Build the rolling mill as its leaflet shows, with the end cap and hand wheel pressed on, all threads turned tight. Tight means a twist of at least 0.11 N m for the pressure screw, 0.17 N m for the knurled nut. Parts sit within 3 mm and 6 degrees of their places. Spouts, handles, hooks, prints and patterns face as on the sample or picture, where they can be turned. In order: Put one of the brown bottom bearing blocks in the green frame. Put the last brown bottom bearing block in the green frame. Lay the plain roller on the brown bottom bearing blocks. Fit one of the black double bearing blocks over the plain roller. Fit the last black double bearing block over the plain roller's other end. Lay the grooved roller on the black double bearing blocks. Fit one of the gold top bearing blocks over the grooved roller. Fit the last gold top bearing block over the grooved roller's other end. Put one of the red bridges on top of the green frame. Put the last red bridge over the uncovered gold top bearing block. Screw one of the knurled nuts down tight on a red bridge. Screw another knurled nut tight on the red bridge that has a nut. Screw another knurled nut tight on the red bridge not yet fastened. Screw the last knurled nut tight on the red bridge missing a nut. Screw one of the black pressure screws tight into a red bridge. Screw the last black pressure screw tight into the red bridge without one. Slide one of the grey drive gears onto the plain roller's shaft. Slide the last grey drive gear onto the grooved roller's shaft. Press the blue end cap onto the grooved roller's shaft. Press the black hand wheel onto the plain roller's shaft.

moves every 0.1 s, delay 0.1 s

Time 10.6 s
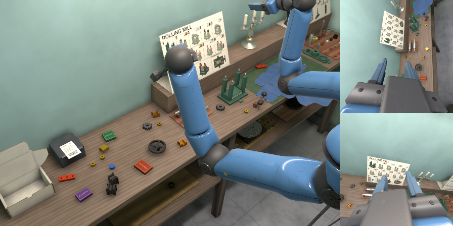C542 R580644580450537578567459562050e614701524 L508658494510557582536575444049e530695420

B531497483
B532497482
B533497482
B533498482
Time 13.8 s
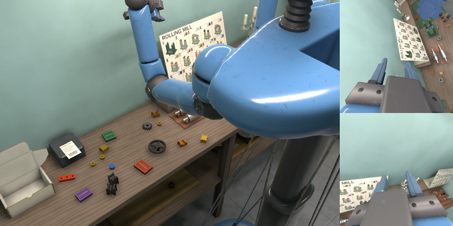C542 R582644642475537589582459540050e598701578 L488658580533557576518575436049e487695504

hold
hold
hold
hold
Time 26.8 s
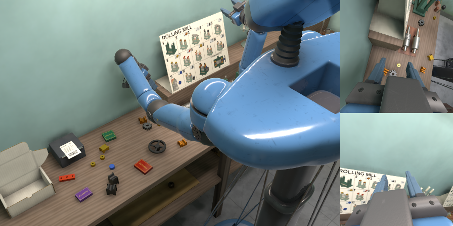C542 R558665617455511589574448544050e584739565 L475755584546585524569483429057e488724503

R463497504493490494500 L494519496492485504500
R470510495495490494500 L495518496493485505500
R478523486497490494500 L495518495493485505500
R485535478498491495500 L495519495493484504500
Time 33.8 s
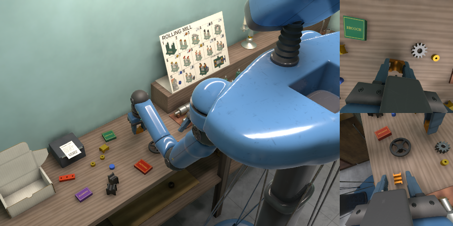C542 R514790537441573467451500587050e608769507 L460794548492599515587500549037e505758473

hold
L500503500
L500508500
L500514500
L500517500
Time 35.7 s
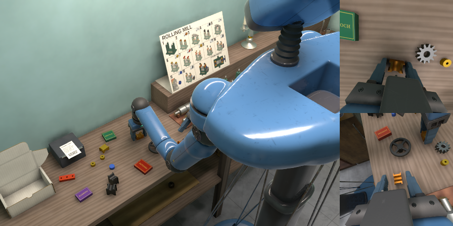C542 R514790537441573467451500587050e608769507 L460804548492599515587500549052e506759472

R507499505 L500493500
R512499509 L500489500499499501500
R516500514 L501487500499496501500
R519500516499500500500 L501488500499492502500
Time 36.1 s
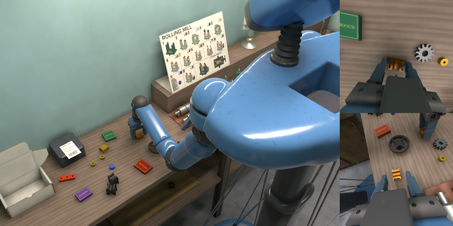C542 R518790540441573467451500587050e608769507 L460801548491599514586501550052e506758472

R518500515 L500491500498489503500
R514500511 L500493501497486504500
R509500507 L500495500497483504500
R504500503 L500497500498483505500
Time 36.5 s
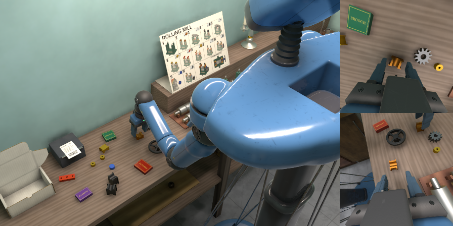C542 R525790546441573466451500587050e609769507 L460797548484598508575507566052e507758474

L500498500498483506500
L500498499498483506500
L501497499499483506500
L501496500500483506500
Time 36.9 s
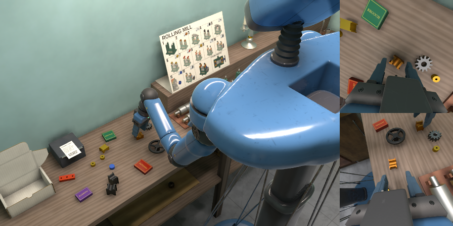C542 R525790546441573466451500587050e609769507 L460796548474597500554514583052e509757477

L500497501500484506500
L500497500500484507500
L501497500500484508500
L501497500500484508500
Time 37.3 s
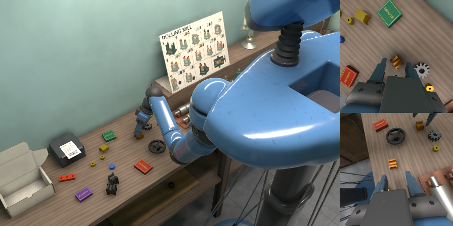C542 R525790546441573466451500587050e609769507 L461795548465593492529519594052e510756479

L500496500501484508500
L500496500502484508500
L500497499502484508500
L501497499502485509500
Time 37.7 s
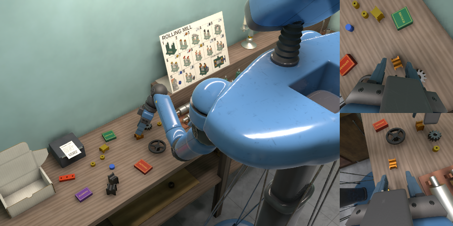C542 R525790546441573466451500587050e609769507 L461794548457589484503519598052e512754482

L501496500502485509500
L501496501503485510500
L500496500503485510500
L500496499503486510500
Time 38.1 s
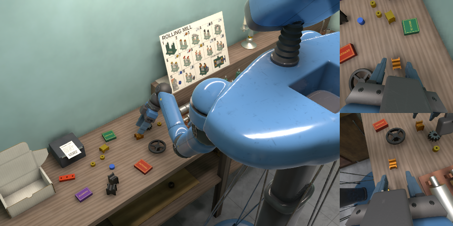C542 R525790546441573466451500587050e609769507 L461792548449582476477514596052e513753485

L501496500503486510500
L501496500503488510500
L501497500503490509500
L501498500503493506500
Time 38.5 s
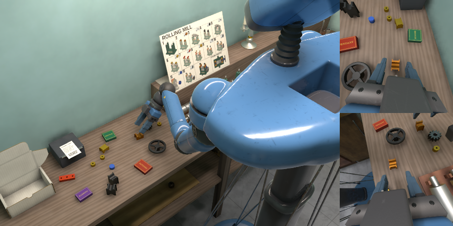C542 R525790546441573466451500587050e609769507 L461790548442575469457504590052e515751488

L500498500502495503500
hold
hold
hold
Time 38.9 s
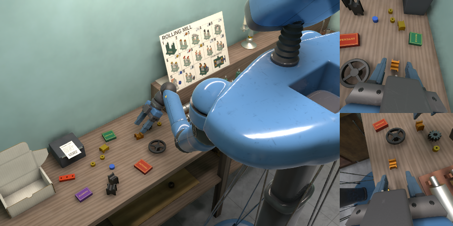C542 R525790546441573466451500587050e609769507 L461790548441573467451500587052e515750490

L500504500
L500509500500500501500
L500516499
L500521499
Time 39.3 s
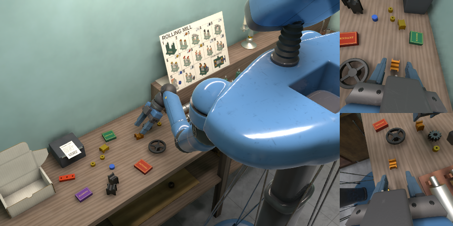C542 R525790546441573466451500587050e609769507 L461793548440573467451500587052e515750490

L500521500
L500517500
L500512500
L500507500
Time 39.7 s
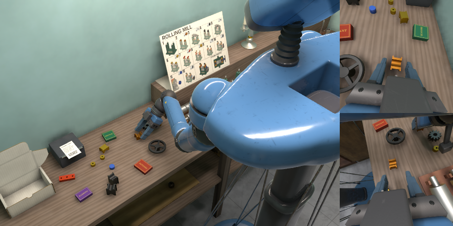C542 R525790546441573466451500587050e609769507 L461801548440573467451500587052e515750490

hold
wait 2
L500500499500500500460
L500500500500500500460
L500499500500500500460
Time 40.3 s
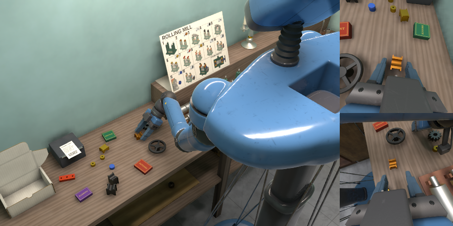C542 R525790546441573466451500587050e609769507 L461803548440573467451500587052e515750490

L500499500500500500460
L500500499500500500465
hold
R498500499 L500498500
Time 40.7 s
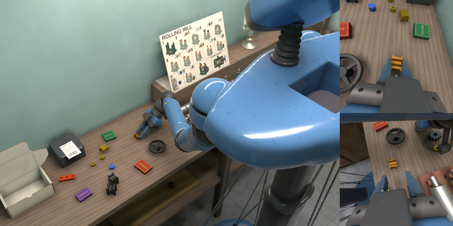C542 R525790546441573466451500587050e609769507 L461802548440573467451500587026e515750490

R495500496 L500495500
R491499492 L498488502
R486499487 L495480506
R482500485 L492476510
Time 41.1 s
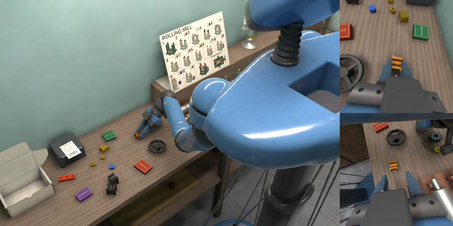C542 R523790544441573466451500587050e609769507 L461800548440573467451500587026e515750490

R481500485 L489476514
R484499487 L489481515
R489499491 L491488512
R494500495 L494494507
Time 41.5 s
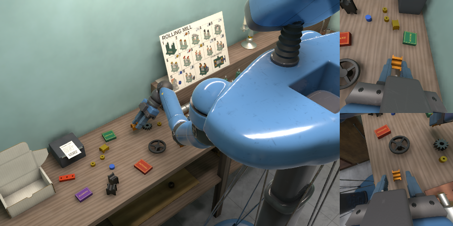C542 R515790538441573466451500587050e608769507 L456791553440573467451500587026e512744496

R498500497
L500498500
hold
hold
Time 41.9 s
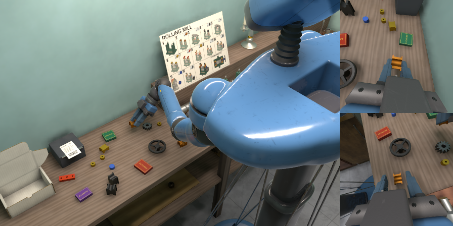C542 R513790537441573466451500587050e608769507 L455789555440573467451500587026e511742498

R501504500 L500500500
R501509500500499500500
R500515500
R500520500
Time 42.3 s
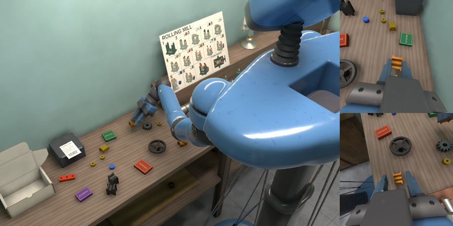C542 R514792537441573466450501587050e608769507 L455789555440573467451500587026e511742498

R500521499
R500518499
R501512500
R501506500
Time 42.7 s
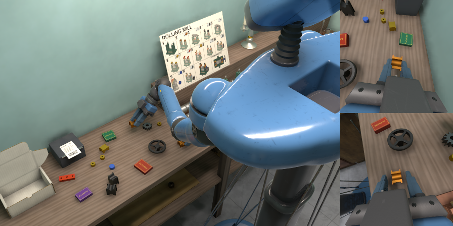C542 R514801536441573466450500587050e609769506 L455789555440573467451500587026e511742498

R500502500
hold
hold
R500500500501500500460
R500500500501500500460
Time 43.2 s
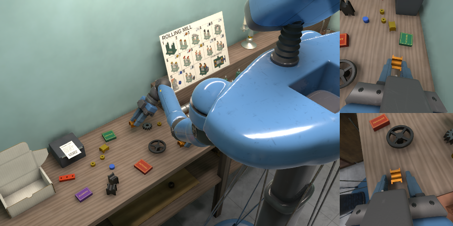C542 R514802537441573466450500587050e609769506 L455789555440573467451500587026e511742498

R501500499500500500460
hold
R500499500500500500460
hold
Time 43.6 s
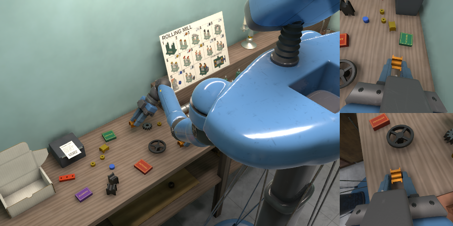C542 R514803536441573466450500587027e610769506 L455789555440573467451500587026e511742498

hold
R500496500
R501490500
R502484503500502500500
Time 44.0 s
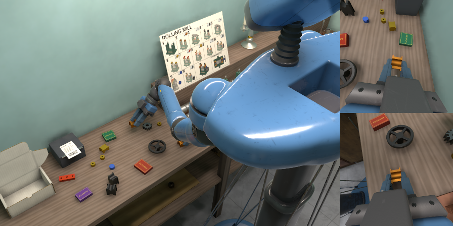C542 R514802537441573466450500587026e609769506 L455789555440573467451500587026e511742498

R503479508500505499500
R506478515500509497500
R508480521500512496500 L501499500
R510483526501515496500 L503498501500502499500
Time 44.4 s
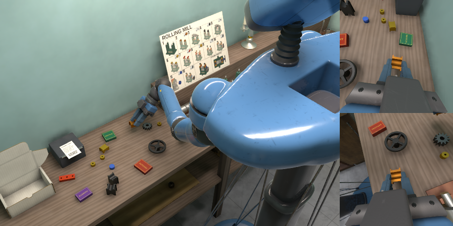C542 R515794540440575471457501590026e609769506 L455789555440573467451500587026e511742498

R511485529501517496500 L506496503500505498500
R512487530501518496500 L512493505500508498500
R512487530501518496500 L517491507500512497500
R512486530501518497500 L521489508501515496500
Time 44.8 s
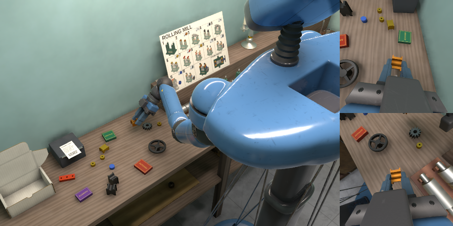C542 R520787553440579487481502598026e608769507 L458788557440575471458501591026e513744496

R511486530501518498500 L523488510501516495500
R512487530501518499500 L523487510500517496500
R512486530501518499500 L523487510500518497500
R512486530502518499500 L524487510501518497500
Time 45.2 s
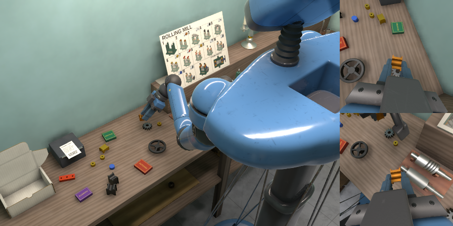C542 R525781567441581505509501600026e607769510 L467782561440579487481502598026e518749491

R512486530502518500500 L524487510501518498500
R512486530502518501500 L524487510501518499500
R512486529502518502500 L524487511501518499500
R512485530502518502500 L524487510501518499500
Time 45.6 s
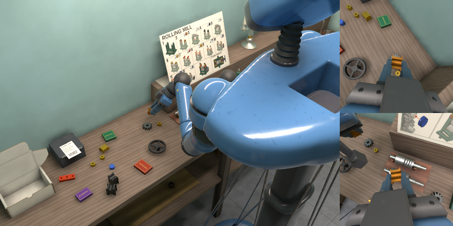C542 R531775580445581522536499593026e605768513 L478777566441581505510501600026e522753487

R512485530502518503500 L524486510501518500500
R513485529502518504500 L524486510502518501500
R513486529503517504500 L524487510502518502500
R511487526503516504500 L525486510502517502500
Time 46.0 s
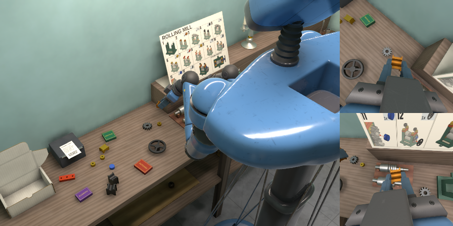C542 R536769594450577539561499579026e603768516 L489771570445581523537499593026e525755484

R510488523502514503500 L525486510502517503500
R507491516502510503500 L524486510502518504500
R504494509501506502500 L524486510502517504500
R502497504 L522487509502516503500
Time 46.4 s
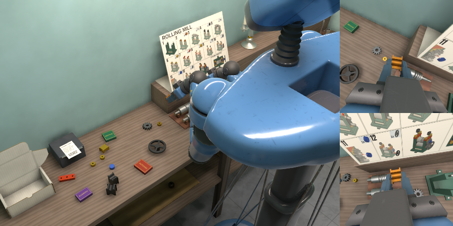C542 R540764604456573551576500565026e602767519 L500765575450577539561499579026e529757481

L519489507503514503500
L514492505502509503500
R500499499501500500500 L508494503501505502500
L503497502501503501500
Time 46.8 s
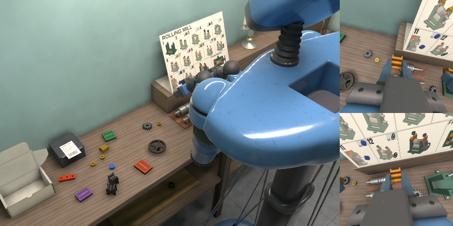C542 R541764605456573552577500564026e602767519 L508760578456574551576500565026e531758480

L501499500
hold
hold
hold
B499496500
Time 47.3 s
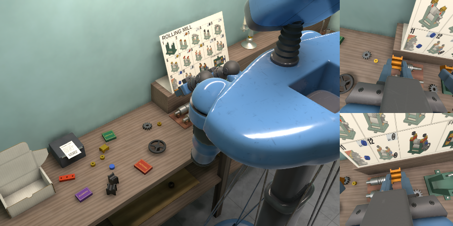C542 R541764605457573553577500563026e602767519 L509760579457573553578500563026e531758479

B499489500
B498482500
B497475500
B495468500
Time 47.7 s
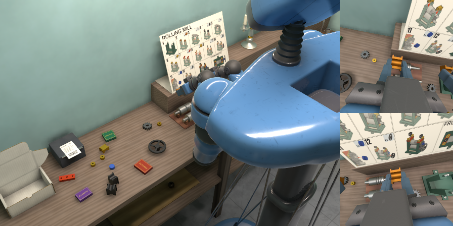C542 R544763607457573553577500563026e605767521 L512760581457573553577500563026e534758481

B495462500
B494458500
B494455500
B494452500
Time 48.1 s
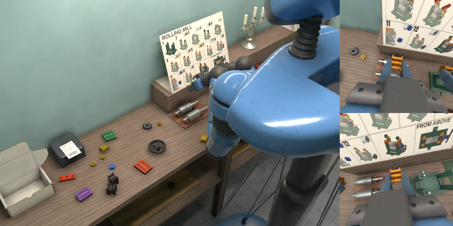C542 R558764616457573553577500563026e620767530 L527760590457573553577500563026e548758490

B494450500
B493449500
B493449500
B493450500
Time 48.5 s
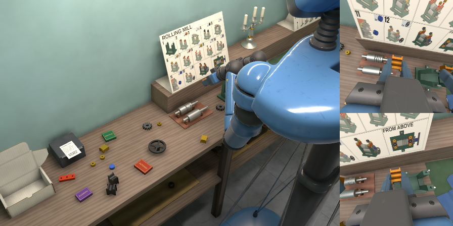C542 R577764628457573553577500563026e639767542 L546760602457573553577500563026e567758502

B494453500
B494457500
B495462500
B496467501
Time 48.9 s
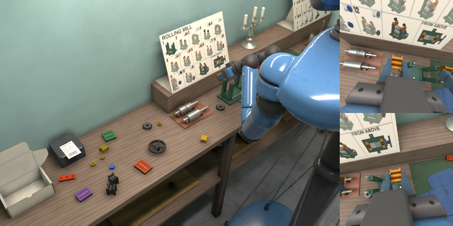C542 R596764639456573553577500564026e657767553 L564760613456573553577500563026e586758513

B497473501
B497479500
B498486499
B499493500
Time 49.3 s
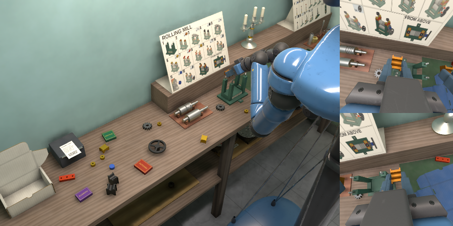C542 R607764646456573553577500564026e668767560 L575760620456573553577500563026e597758520

hold
hold
hold
hold
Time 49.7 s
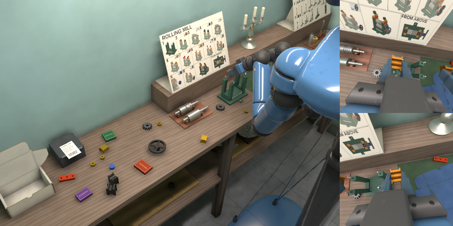C542 R608764646456573553577500564026e669767561 L576760620456573553577500563026e598758521

hold
L502501501
L501504501
L500505500
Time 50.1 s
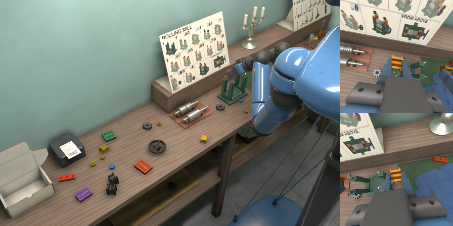C542 R608764646456573553577500564026e669767561 L576760620456573553577500563026e598758520

L500505500
L501505501
L502504501
L501502500
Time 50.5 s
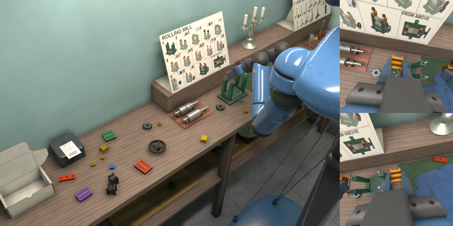C542 R608764646456573553577500564026e669767561 L576763621457573553577500563026e598758520

hold
hold
hold
hold
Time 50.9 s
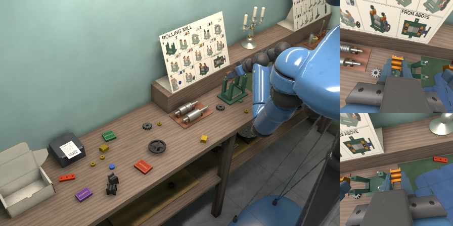C542 R608764646456573553577500564026e669767561 L577763621457573553577500563026e598758520

hold
hold
L500499499
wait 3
L500501500500499500500
L499504500
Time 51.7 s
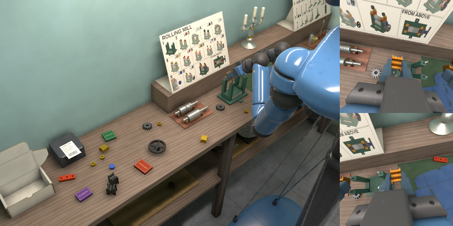C542 R608764646456573553577500564026e669767561 L576763621457573553577500563026e598758519

L499509499
L499514499
L499515499
L500514499
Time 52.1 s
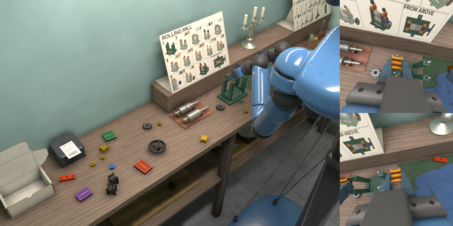C542 R608764646456573553577500564026e669767561 L576768621456573552577500564026e598759518

L500516499
L500519500
L500524500
L500527499
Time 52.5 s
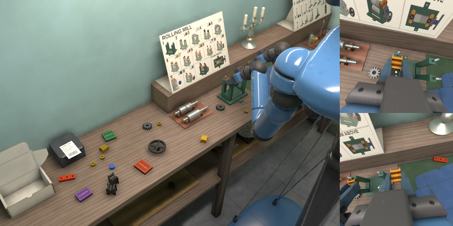C542 R608764646456573553577500564026e669767561 L576775621456573553577500564026e598760515

L500527499
L500526499
L500521500
L500516499
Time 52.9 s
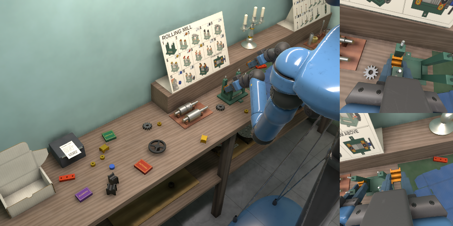C542 R608764646456573553577500564026e669767561 L576787621456573553577500564026e598762512

L500509499
L500505500
hold
hold
